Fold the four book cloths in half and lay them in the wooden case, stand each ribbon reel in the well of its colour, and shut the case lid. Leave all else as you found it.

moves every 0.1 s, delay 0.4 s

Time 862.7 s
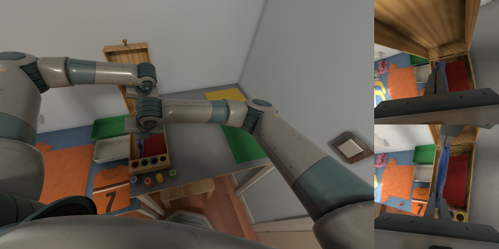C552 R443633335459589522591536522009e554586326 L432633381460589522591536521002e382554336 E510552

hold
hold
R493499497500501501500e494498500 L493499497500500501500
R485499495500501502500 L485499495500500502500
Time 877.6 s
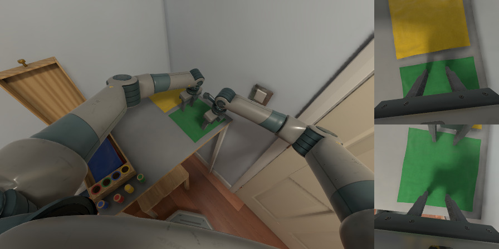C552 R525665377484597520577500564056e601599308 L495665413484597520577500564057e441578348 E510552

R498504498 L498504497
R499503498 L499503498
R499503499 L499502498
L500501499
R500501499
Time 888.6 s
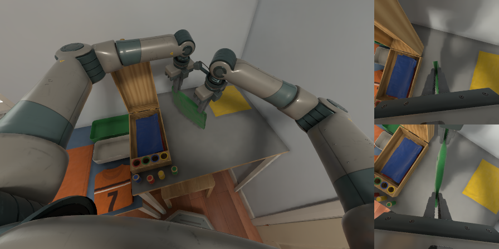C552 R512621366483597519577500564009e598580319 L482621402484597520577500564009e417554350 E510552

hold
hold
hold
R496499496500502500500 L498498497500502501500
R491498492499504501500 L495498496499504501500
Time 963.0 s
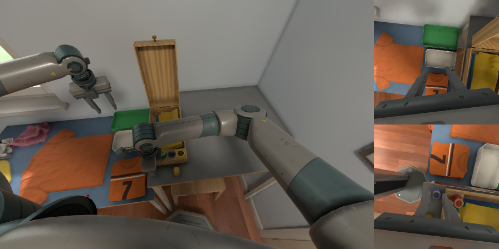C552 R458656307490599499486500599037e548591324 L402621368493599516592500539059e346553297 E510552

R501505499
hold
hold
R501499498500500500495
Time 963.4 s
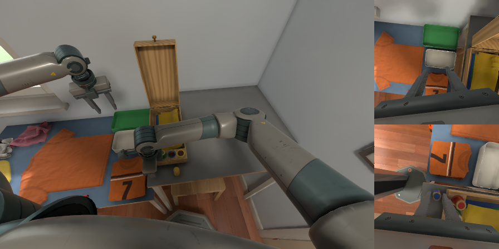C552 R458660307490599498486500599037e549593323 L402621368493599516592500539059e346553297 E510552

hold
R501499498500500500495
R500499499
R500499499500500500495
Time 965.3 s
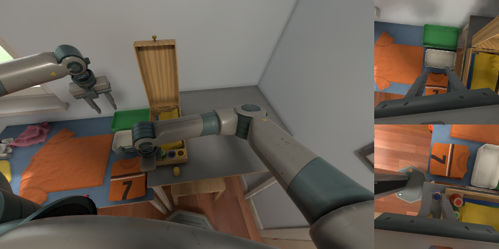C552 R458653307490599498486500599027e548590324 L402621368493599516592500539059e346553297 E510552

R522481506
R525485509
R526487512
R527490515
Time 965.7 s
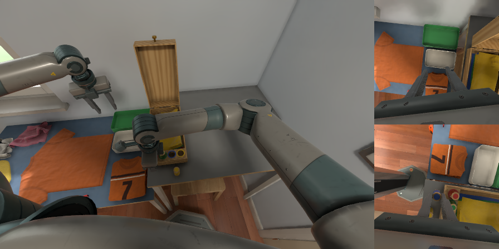C552 R461646308490599498486500599027e551586326 L402621368493599516592500539059e346553297 E510552

R525493517
R524496520
R521499523
R518500525
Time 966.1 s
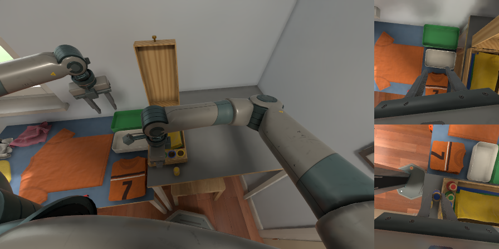C552 R469641312490599498486500599027e560582327 L402621368493599516592500539059e346553297 E510552

R515501525
R511502521
R507505516
R504509511501500500500
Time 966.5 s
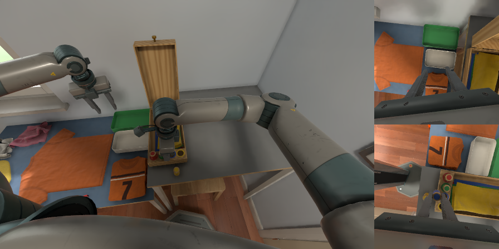C552 R475640318490599498486500599027e566580327 L401621368493599516592500539059e345553297 E510552

R502513507
R501516505
R501516503
R501512501
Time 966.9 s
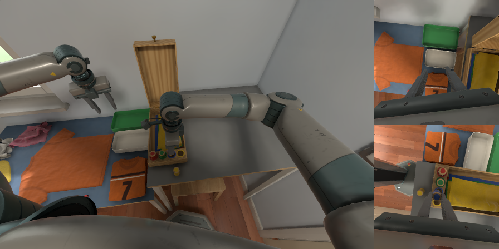C552 R478641325490599498486501599027e570580327 L401621368493599516592500539059e345553297 E510552

hold
hold
hold
hold
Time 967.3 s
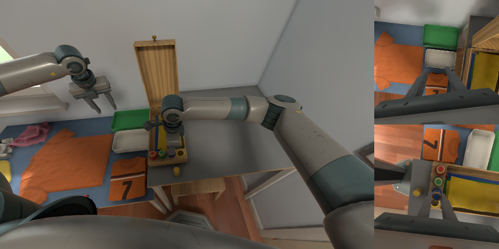C552 R479646327490600499486500599027e570582326 L401621368493599516592500539059e345553297 E510552

R500501498
R500503498
R500505498
R501507499
R501508499
R501509499
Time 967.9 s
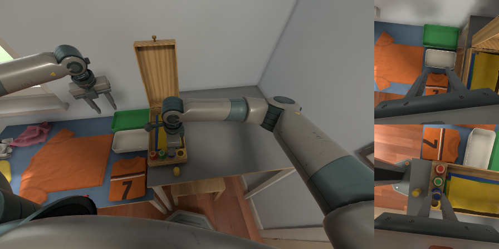C552 R479647327490599499486500599027e570583326 L401621368493599516592500539059e345553297 E510552

R501509498
R501508498
R501507498
R501506498
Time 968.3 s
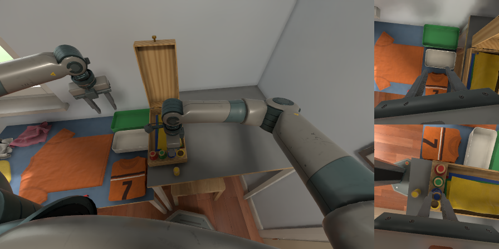C552 R479650327490599499486500599027e570585325 L401621368493599516592500539059e345553297 E510552

hold
hold
hold
R501500499500500500515
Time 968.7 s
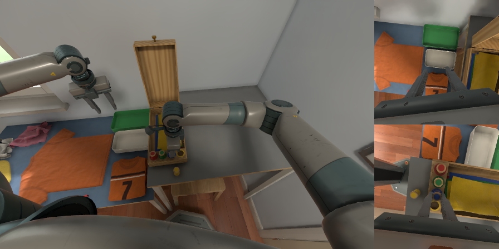C552 R479652327490599499486500599027e570586325 L401621368493599516592500539059e345553297 E510552

hold
hold
hold
R501498499
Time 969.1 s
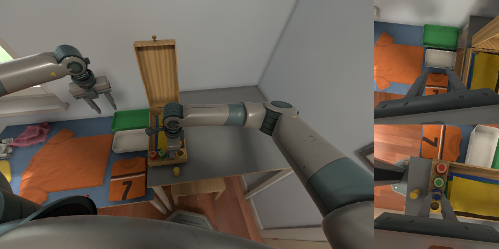C552 R479653327490599499486500599028e570587325 L401621368493599516592500539059e345553297 E510552

hold
R500496499
R500493499
R500489498
R501484498
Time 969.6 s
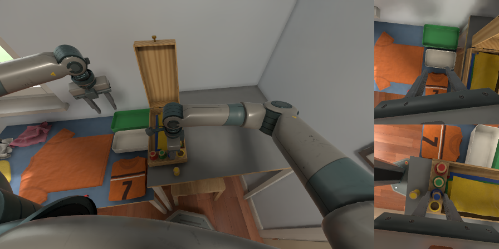C552 R479654327490599499486500599042e570587325 L401621368493599516592500539059e345553297 E510552

R501480498
R501480499e500486505
R501482499
R501488499
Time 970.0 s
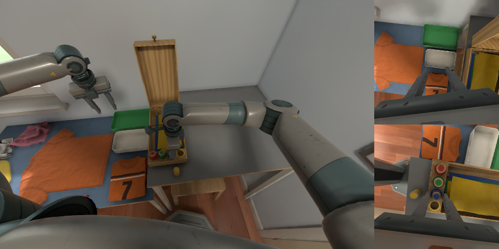C552 R478652327490599499486500599042e570586325 L401621368493599516592500539059e345553297 E510552

hold
hold
hold
hold
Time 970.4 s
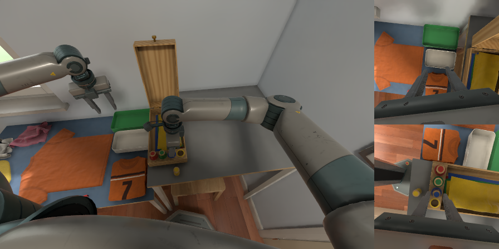C552 R479645327490599499486500599042e570581327 L401621368493599516592500539059e345553297 E510552

R502498495
R503498492
R505497488
R506498485
R506498483
R507499482
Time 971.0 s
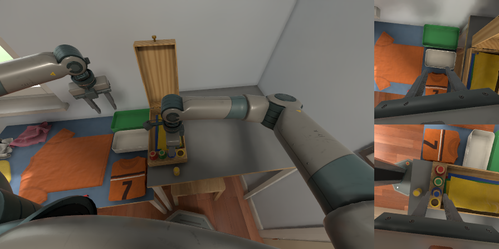C552 R479645327490599499486500599042e570581327 L401621368493599516592500539059e345553297 E510552

R507499481
R508499479
R508501477
R509503476
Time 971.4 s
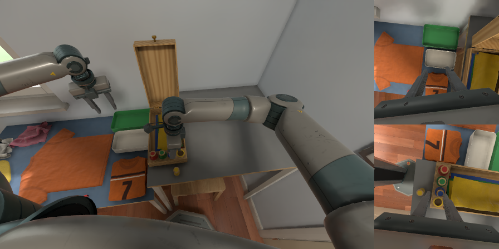C552 R480644323490599499486500599042e572581326 L401621368493599516592500539059e345553297 E510552

R508506476
R508508477
R507512481
R506515485
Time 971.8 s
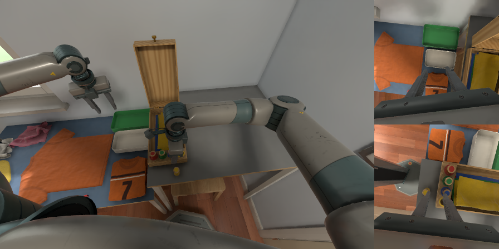C552 R482645316490599499486500599042e574583325 L401621368493599516592500539059e345553297 E510552

R504518489
R503520493
R502520495
R502520497
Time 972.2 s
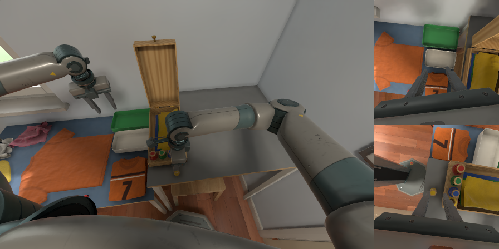C552 R484647310490599499486500599042e574585325 L401621368493599516592500539059e345553297 E510552

R501518498
R501516498
R500514499
R501512499
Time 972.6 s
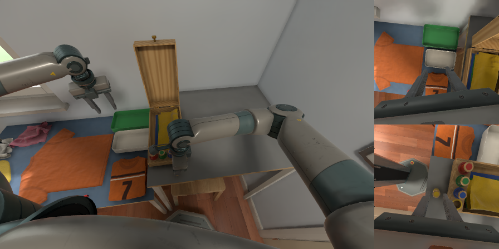C552 R485653308490599499486500599042e575589323 L401621368493599516592500539059e345553297 E510552

R501508499
R501504499
hold
hold
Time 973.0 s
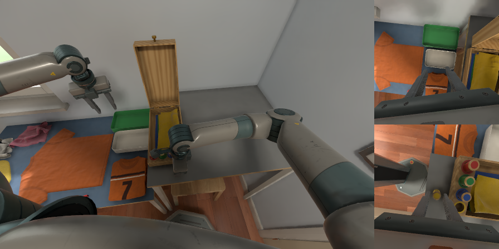C552 R485659308490599499486500599042e576593321 L401621368493599516592500539059e345553297 E510552

hold
R501499499500500500495
hold
R501499499500500500495
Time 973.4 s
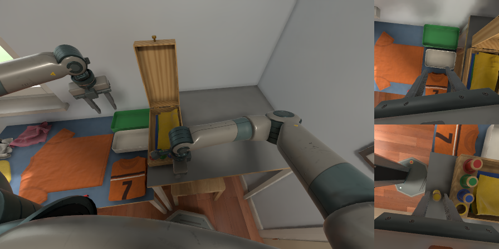C552 R485661308490599498486500599042e576594321 L401621368493599516592500539059e345553297 E510552

hold
R501499499500500500495
hold
R501499499500500500495
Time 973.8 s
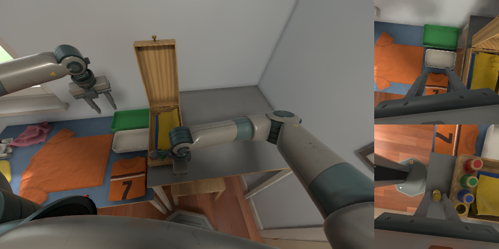C552 R485661308490599498486500599032e576594321 L401621368493599516592500539059e345553297 E510552

hold
R500499498500500501495
hold
hold
R501500499
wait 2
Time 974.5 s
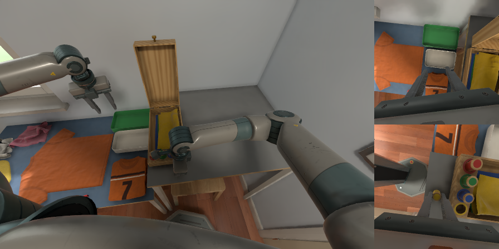C552 R485661308490599498486500599027e576594321 L401621368493599516592500539059e345553297 E510552

R501496499
R501492499
R501487499
R501485499
R501483498
R501482498
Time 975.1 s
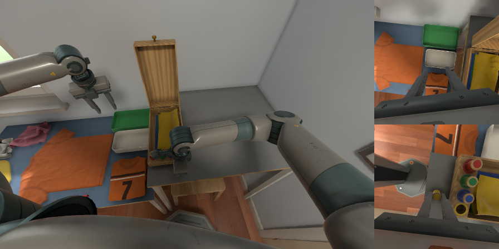C552 R485661308489599498486500599027e576594321 L401621368493599516592500539059e345553297 E510552

R500480499
R501479500
R501477502
R502476504
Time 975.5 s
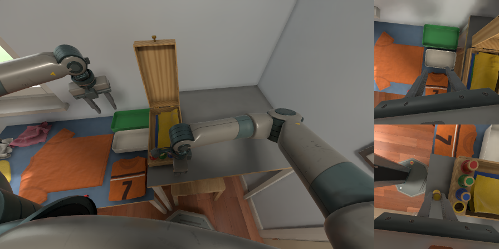C552 R485657308489599498486500599027e576592322 L401621368493599516592500539059e345553297 E510552

R502477506
R503479509
R504481513
R505484517
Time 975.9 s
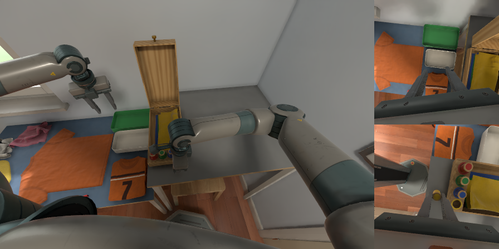C552 R485651308489599498486500599027e576588323 L401621368493599516592500539059e345553297 E510552

R505487520
R505491522
R506495524
R506498525501500500500
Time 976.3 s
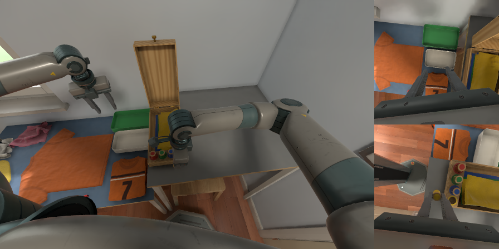C552 R486644311489599498486500599027e576584325 L401621368493599516592500539059e345553297 E510552

R506501524
R505502522
R505504518
R504505513
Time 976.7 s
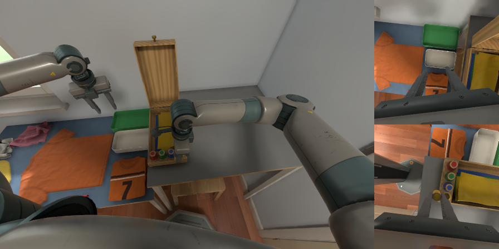C552 R487641318490599498486501599027e578580325 L401621368493599516592500539059e345553297 E510552

R503508509
R502510505
R502512503
R501512501
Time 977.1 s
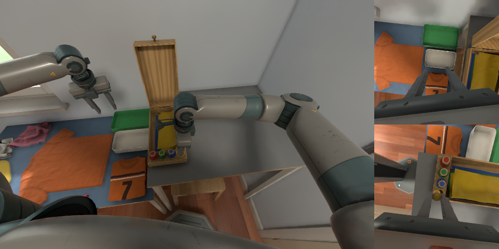C552 R488642325490599498486500599027e580579325 L401621368493599516592500539059e345553297 E510552

R501509500
hold
R501502499
hold
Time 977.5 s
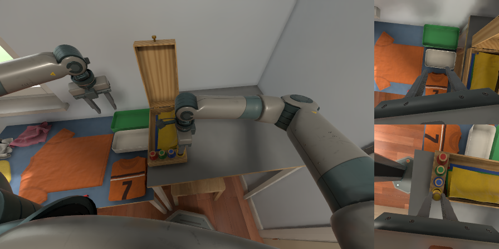C552 R489645328490599499486500599027e581581325 L401621368493599516592500539059e345553297 E510552

hold
hold
R501501499
R501503499
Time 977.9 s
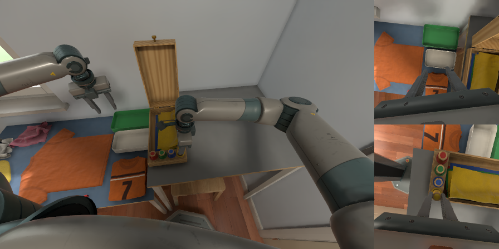C552 R489647328490599499486500599027e581582324 L401621368493599516592500539059e345553297 E510552

R501505499
R501506498
R501507498
R502508498
R502509499
